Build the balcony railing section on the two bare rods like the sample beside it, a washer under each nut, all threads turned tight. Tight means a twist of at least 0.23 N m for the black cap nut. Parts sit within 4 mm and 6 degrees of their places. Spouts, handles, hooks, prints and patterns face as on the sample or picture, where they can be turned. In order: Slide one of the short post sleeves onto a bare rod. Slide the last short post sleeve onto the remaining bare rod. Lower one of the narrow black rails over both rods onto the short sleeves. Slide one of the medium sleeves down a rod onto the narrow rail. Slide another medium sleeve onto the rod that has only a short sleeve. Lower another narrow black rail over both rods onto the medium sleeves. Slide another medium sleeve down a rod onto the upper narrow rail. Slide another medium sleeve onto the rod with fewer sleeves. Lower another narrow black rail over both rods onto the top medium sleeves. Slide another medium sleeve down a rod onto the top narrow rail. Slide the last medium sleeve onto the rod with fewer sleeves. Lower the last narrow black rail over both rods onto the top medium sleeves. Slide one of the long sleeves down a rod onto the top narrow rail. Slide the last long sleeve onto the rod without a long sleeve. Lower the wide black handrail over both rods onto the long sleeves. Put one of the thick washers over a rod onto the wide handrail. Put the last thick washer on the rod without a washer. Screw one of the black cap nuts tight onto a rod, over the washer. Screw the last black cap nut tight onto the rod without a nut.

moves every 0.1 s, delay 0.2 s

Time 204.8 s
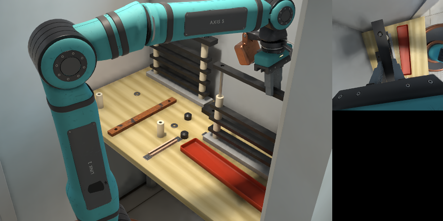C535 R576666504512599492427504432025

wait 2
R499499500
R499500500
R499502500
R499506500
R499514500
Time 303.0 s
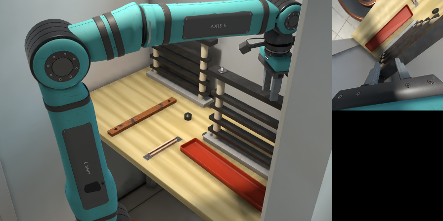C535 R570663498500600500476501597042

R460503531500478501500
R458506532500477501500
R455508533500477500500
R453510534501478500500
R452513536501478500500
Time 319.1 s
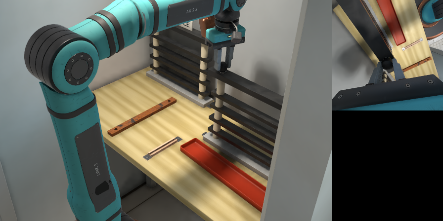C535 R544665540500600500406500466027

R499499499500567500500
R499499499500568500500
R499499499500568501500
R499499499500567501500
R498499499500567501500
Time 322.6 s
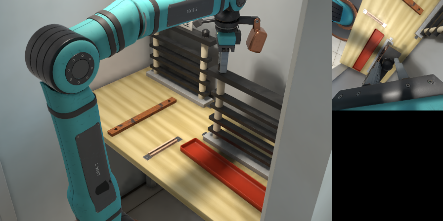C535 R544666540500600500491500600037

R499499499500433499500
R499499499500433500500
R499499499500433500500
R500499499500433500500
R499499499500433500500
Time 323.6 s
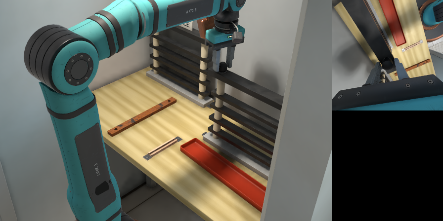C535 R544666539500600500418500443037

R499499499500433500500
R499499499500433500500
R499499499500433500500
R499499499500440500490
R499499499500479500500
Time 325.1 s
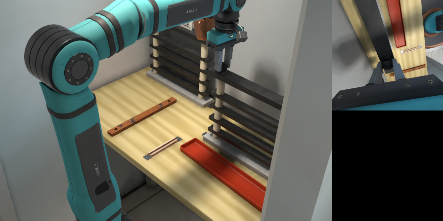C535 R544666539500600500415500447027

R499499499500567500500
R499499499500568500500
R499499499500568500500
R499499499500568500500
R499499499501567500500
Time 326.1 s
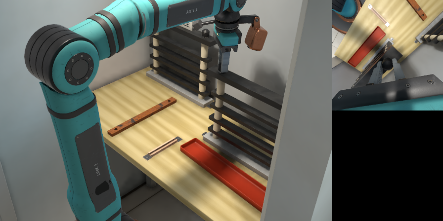C535 R544666539500600500496500600027

R499499500500567500500
R499499500500568500500
R499499500501568500500
R499499500501567500500
R499499500500567500500
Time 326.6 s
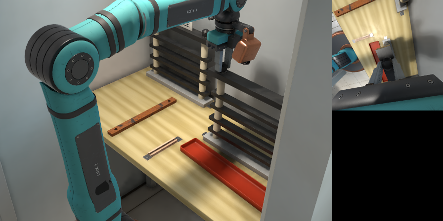C535 R544666539500600500585500553027

R499499500500567500500
R499499500500564500500
R499499500500544500500
R499499500500522500500
hold
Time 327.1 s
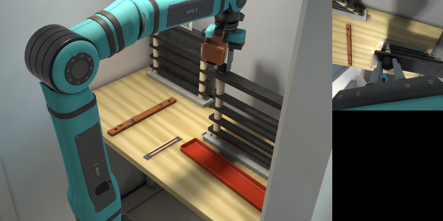C535 R544666539500600500590500456027

hold
hold
R499499500500476500510
R499499500500453500500
R499499500500436500500
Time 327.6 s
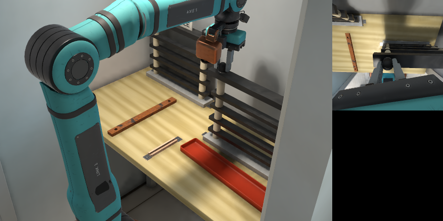C535 R544666539500600500585500447029

R499499499500433500500
R499499499501433500500
R500499499501433500500
R500499499501433499500
R500499499500433499500
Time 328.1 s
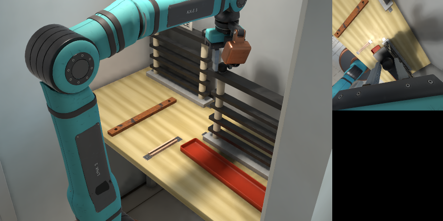C535 R544666539499600500592501539037

R499499499500433499500
R499499500500433500500
R499499500500433500500
R499498499500433500500
R499498499501432500500
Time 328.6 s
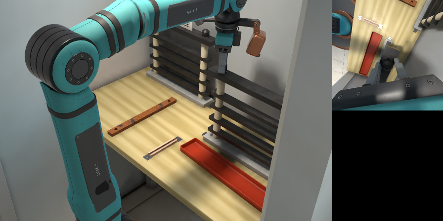C535 R544666540500600500512500599037

R499499499501432500500
R499499499501433500500
R499499499500433500500
R499499499500433500500
R500499500500433500500
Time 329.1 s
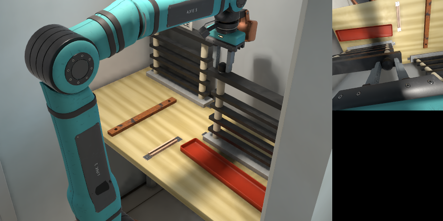C535 R544666539500600500420500560037

R500499500501433500500
R500499499501433500500
R499499499500433500500
R499499499500433500500
R499499500500433500500
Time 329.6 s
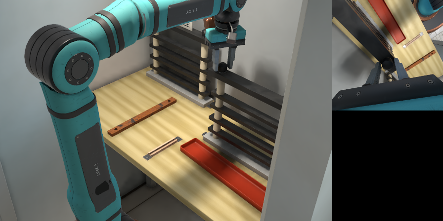C535 R544666539500600500408500462037

R500499499500432500500
R499499499500432500500
R499499499500433500500
R499499499500433500500
R500499499500441500490
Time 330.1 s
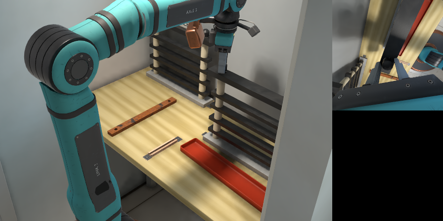C535 R544666539500600500487500401037

R500499499500479500500
R500499500500523500466
R499499500500555500500
R499499500500566500500
R499499500500568500500
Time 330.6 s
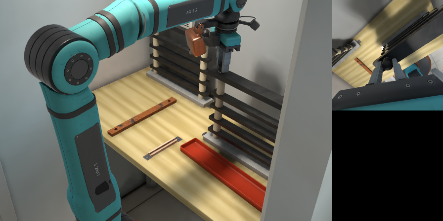C535 R544666539500600500524501403027

R499499500500568500500
R499499499500567500500
R499499499500567500500
R499499499500567501500
R499499499500567501500
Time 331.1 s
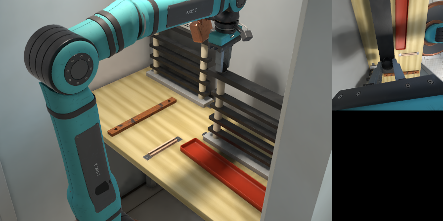C535 R544666539500600500428501431027

R499499499500567501500
R499499499500568500500
R499499499500568500500
R499499499500567501500
R499499499500567501500
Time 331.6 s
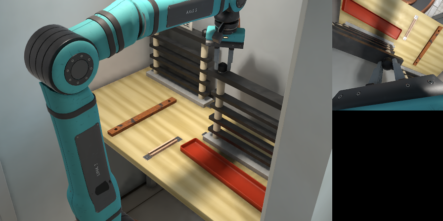C535 R544666539500600500404500528027

R499499499500567501500
R499499499500568500500
R499499500500567500500
R499499500500567500500
R499499500500567500500
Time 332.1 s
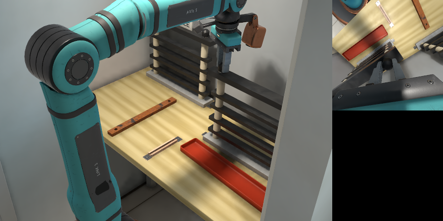C535 R544666539500600500476500597027

R499499500500568500500
R499499500500568500500
R499499500500567500500
R499499500500567500500
R499499500500567500500
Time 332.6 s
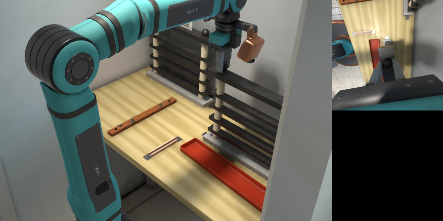C535 R544666539500600500572500569027

R499499500500567500500
R499499500500567500500
R499499500500560500506
R499499500500521500500
R499499500500477500510
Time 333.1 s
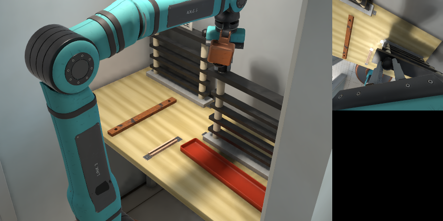C535 R544666539500600500596500474027

R499499500501445500500
R499499500501434500500
R499499499500432499500
R499499499500432499500
R499499499500433499500
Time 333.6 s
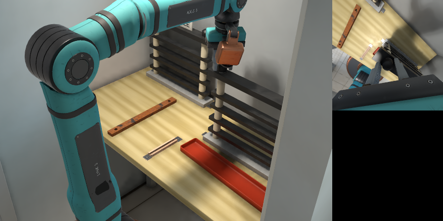C535 R544666540499600500598501520037

R499499499500433500500
R500499499500433500500
R500499499500432500500
R500499499501432500500
R499499499501432500500
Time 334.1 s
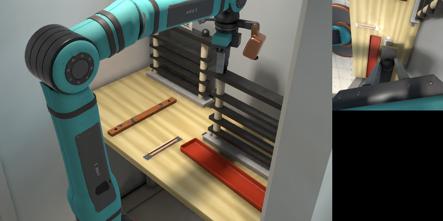C535 R544666539500600500532500595037

R499499499501433500500
R499499500500433499500
R499498500500433499500
R499498499500433500500
R499499499500433500500
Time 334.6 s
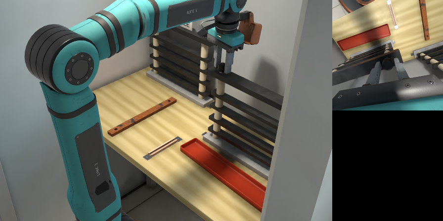C535 R544666540500600500434500575037

R500499499500432500500
R500499499500432500500
R499499499500432500500
R499499499500433501500
R499499500500437500500
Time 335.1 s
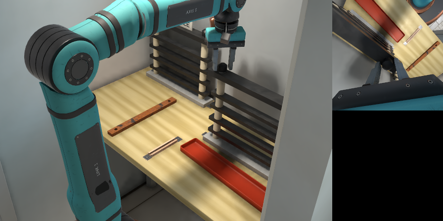C535 R544666539500600500402500480037

R500499500500456500500
R500499500500478500500
R499499499
hold
R499499499
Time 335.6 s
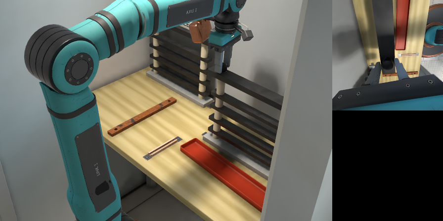C535 R544666540500600500438500421037

R499499499500504500463
R500499499500523500500
R499499499500545500500
R499499499500561500500
R499499499500567500500
R499499499500568500500
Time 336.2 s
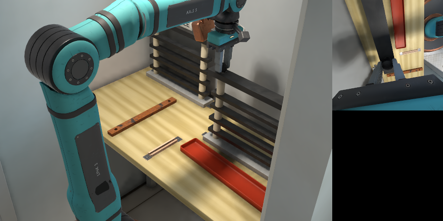C535 R544666540500600500421500438027

R499499499500568500500
R499499499500567500500
R499499499500567500500
R499499499500568500500
R499499499500568500500
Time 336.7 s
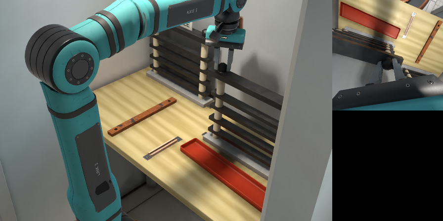C535 R544666540500600500407500537027

R499499499500568500500
R498499499500567500500
R498499499500567500500
R498499500500567500500
R498499500500568500500
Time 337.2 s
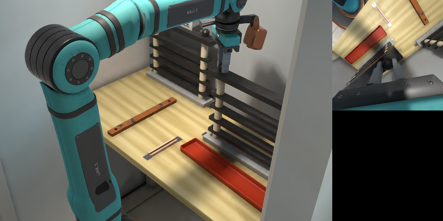C535 R544666539500600500486500599027

R498499500500568500500
R498499500500568500500
R499499500500567500500
R499499500500567500500
R499499500500568500500
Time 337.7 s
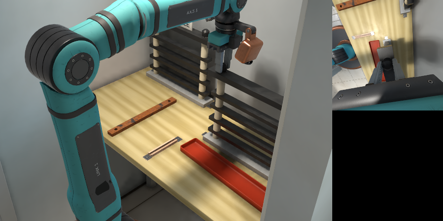C535 R544667539500600500578500562027

R499499500500568500500
R499499500500564500500
R499499500500545500500
hold
hold
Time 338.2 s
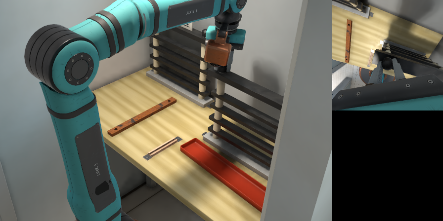C535 R544667539500600500594500465027

hold
hold
R499499500500478500510
R499499500500454500500
R499499500500437500500
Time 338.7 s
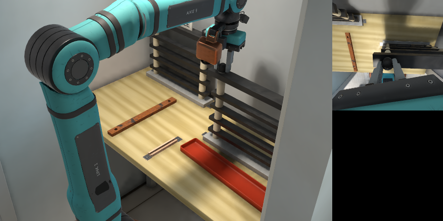C535 R544667539500600500585500447027

R499499500501433500500
R499498499501433499500
R499499499500432499500
R499499499500432499500
R500499500500432500500
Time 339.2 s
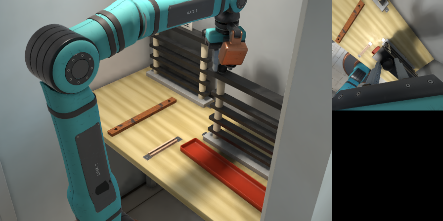C535 R544667540499600500596500530037

R500499500500433500500
R499499499500441500490
R499499499500479500500
R499499499501523500471
R500499500501555500500
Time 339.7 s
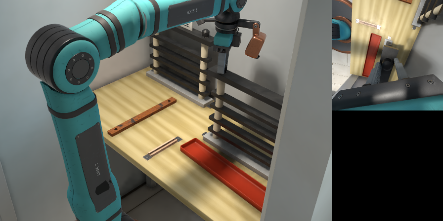C535 R544667540500600500524500597029

R500499499500567499500
R500499499500569500500
R499499499500568500500
R499499500500568500500
R499499500500568500500
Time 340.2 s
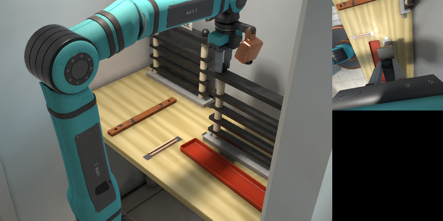C535 R544667539500600500578500563027

R499498499500569500500
R499498499500565501500
R499498499500546501500
hold
R499499500500508500500
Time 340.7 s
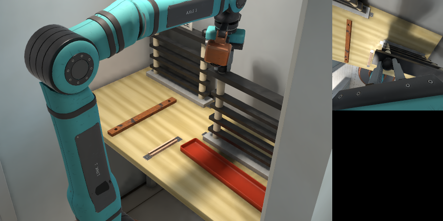C535 R544667539500600500594500465028

hold
hold
hold
R499499499500477500510
R499499499500453500500
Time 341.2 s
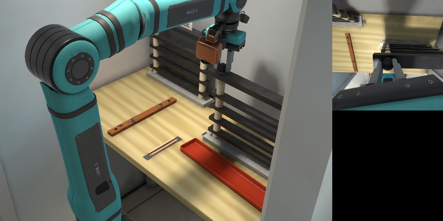C535 R544667539500600500585500447027

R499499499500436500500
R499499499500433500500
R499499500500433500500
R499499500501433500500
R499499499501433500500
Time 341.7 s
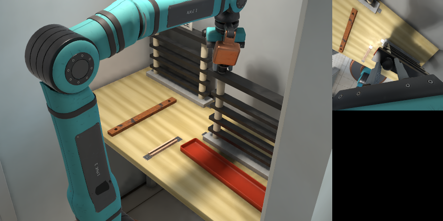C535 R544667539500600500600500509037

R499499499501432499500
R499498499500432499500
R499499499500432499500
R500499499500433500500
R500499499500441500490
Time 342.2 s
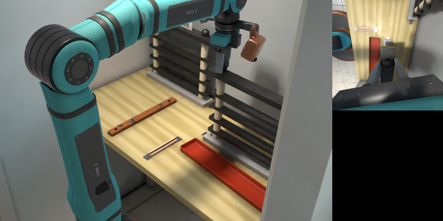C535 R544667539500600500541500591037

R500499499500479500500
R499499500501523500472
R499499500501555500500
R499499500500566500500
R499499500500569500500
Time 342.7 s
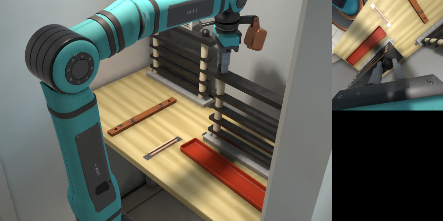C535 R544667539500600500486500599028

R499499500500569500500
R499499500500569500500
R499499499500569500500
R500499499500569500500
R499499499500569500500
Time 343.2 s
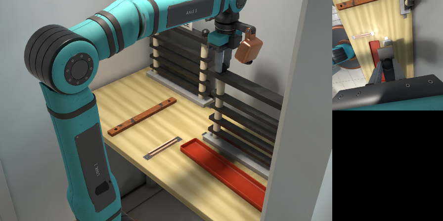C535 R544667540500600500577500563028

R499499499500569500500
R499499499500565500500
R499499499500545501500
R499499499500523501500
hold
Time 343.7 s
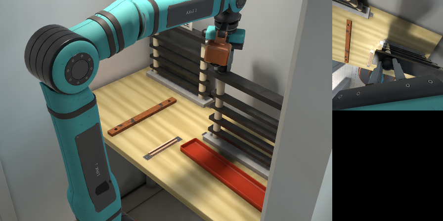C535 R544667539500600500594500465028

R499499499500502500500
hold
hold
R499499500500477500510
R499499500500454500500
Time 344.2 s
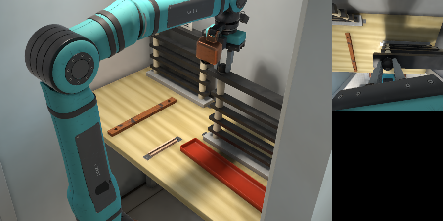C535 R544667539500600500585500447027

R499499500500437500500
R499499499500433500500
R499499499500433500500
R499499499501433500500
R499499499501433500500
